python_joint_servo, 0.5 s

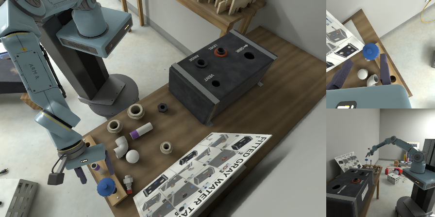R joints 73 63 32 64 136 -26 32, 488 -655 191, 41 -49 -77, -77 -64 0, 69. Torso joints 526. Camera 732 -648 729, -20 47 -86, 93 37 -1
arm.servo_j([1.265, 1.108, 0.556, 1.118, 2.374, -0.458, 0.553])
arm.gripper.move(0.069)
torso.move(0.526)

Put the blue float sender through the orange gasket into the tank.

arm.servo_j([1.272, 1.139, 0.573, 1.078, 2.376, -0.470, 0.526])
